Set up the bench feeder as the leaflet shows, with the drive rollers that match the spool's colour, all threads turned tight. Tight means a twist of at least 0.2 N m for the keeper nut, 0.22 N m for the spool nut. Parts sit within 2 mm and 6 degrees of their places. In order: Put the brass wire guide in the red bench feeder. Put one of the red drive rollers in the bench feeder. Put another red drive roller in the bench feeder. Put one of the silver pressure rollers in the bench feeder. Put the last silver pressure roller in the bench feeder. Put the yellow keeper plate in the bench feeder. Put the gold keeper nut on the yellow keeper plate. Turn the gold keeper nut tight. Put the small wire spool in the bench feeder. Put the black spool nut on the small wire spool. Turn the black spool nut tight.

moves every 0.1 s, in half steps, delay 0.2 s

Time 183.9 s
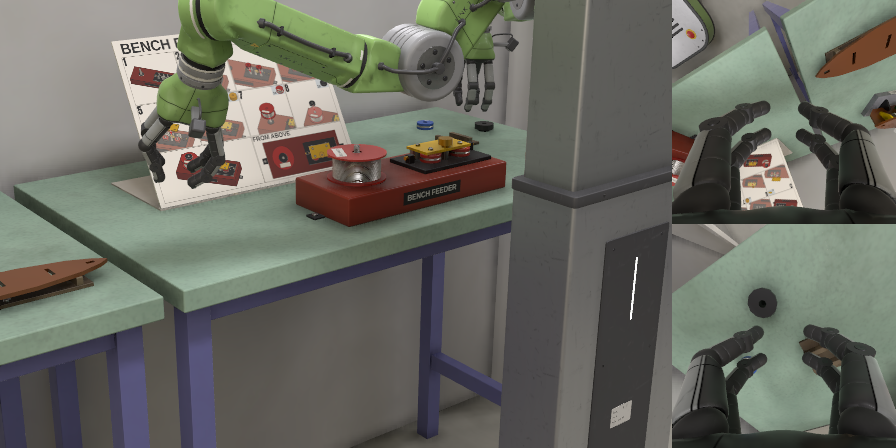C519 R575626803498600498519498402043t518470646i518530646m482530646r482471646e592558729 L445604602472591530405478480030t518523646i518477646m482477647r482523647e529569614

R512500511504500498500
hold
hold
hold
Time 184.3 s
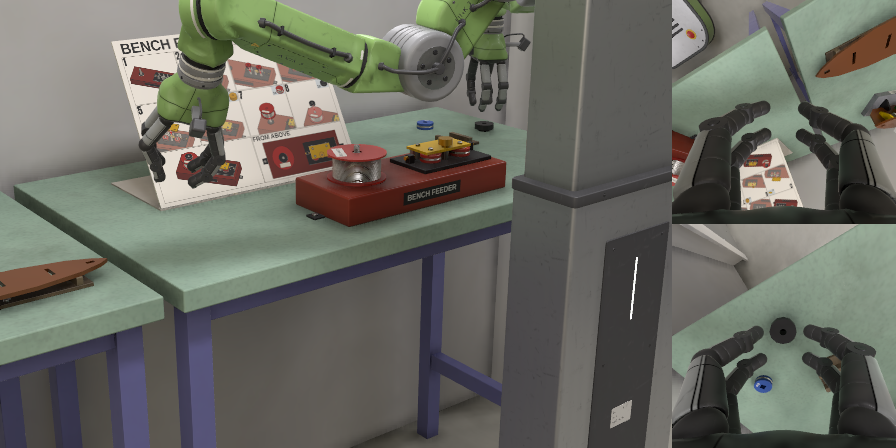C519 R582627810500600499519499402043t518470646i518530646m482530646r482471646e594554735 L445604602472591530405478480030t518523646i518477646m482477647r482523647e529569614

R500498497500500500500
hold
hold
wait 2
R500498497
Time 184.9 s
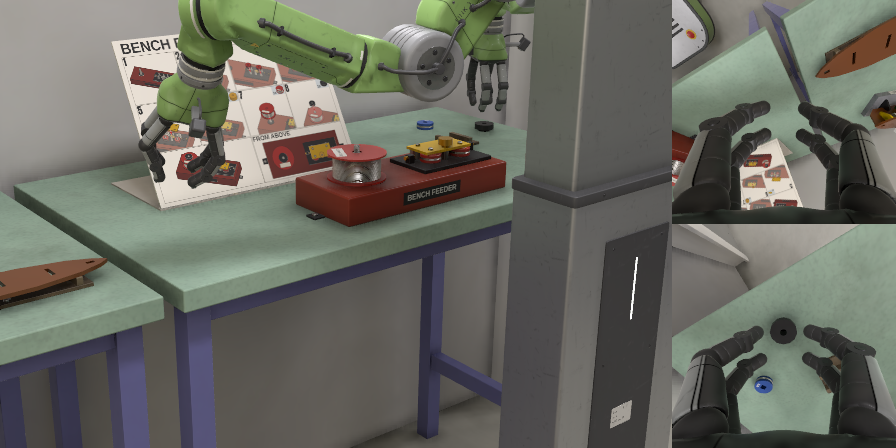C519 R581627810500600500519500402043t518470646i518530646m482530646r482471646e594555734 L445604602472591530405478480030t518523646i518477646m482477647r482523647e529569614

hold
R500498497
hold
R500498497
hold
R500500497500498500500
R500504497500496500500
R500512500500490500500
R500522500500484500500
R500528497500482500500
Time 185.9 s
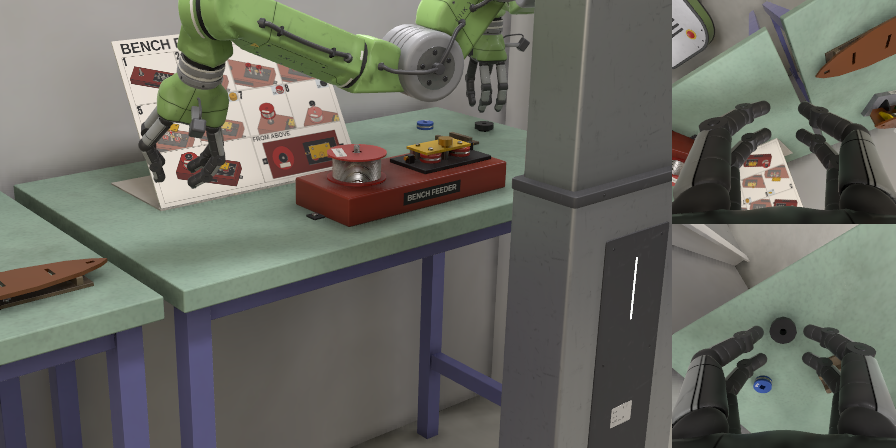C519 R581628810500600500520500402043t518470646i518530646m482530646r482471646e594555735 L445604602472591530405478480030t518523646i518477646m482477647r482523647e529569614

R500530500502484501500
R501528498502490501500
R501524498
R500518497
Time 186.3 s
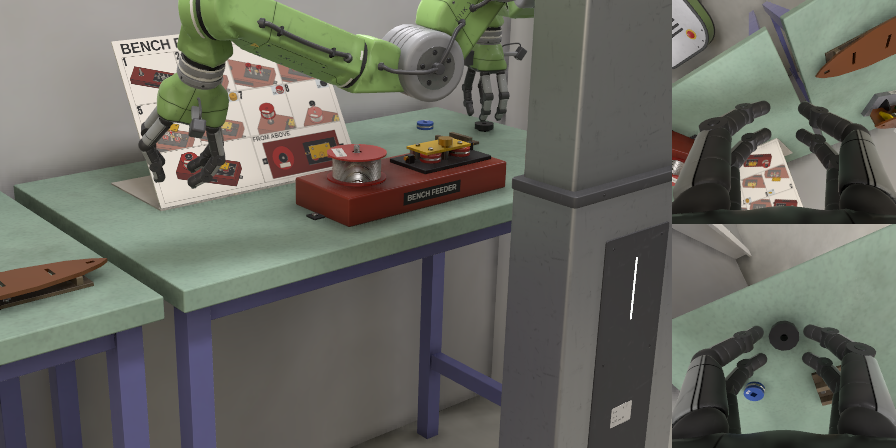C519 R581634810500600499532499405043t518470646i518530646m482530646r482471646e593555736 L445604602472591530405478480030t518523646i518477646m482477647r482523647e529569614

R500516497
R501510498
hold
hold
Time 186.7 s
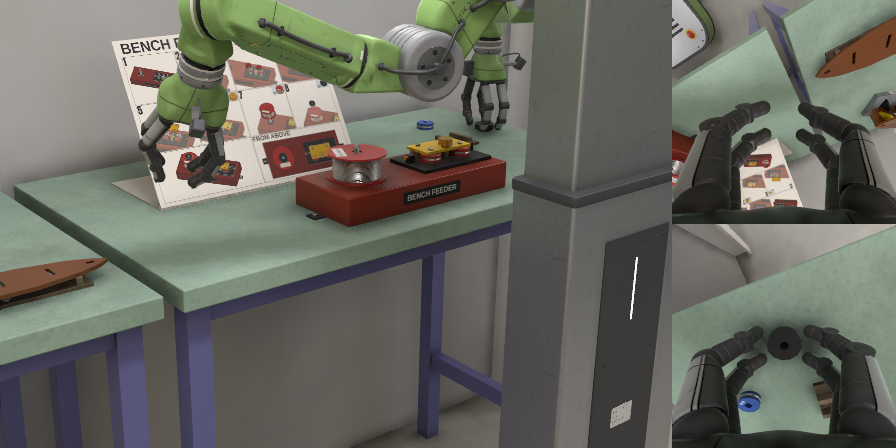C519 R581639810500600500534500406043t518470646i518530646m482530646r482471646e593556737 L445604602472591530405478480030t518523646i518477646m482477647r482523647e529569614

hold
R500498497
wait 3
Rt500505500i500495500m500495500r500505500
Rt500511500i500489500m500489500r500511500
Rt500512500i500489500m500488500r500511500
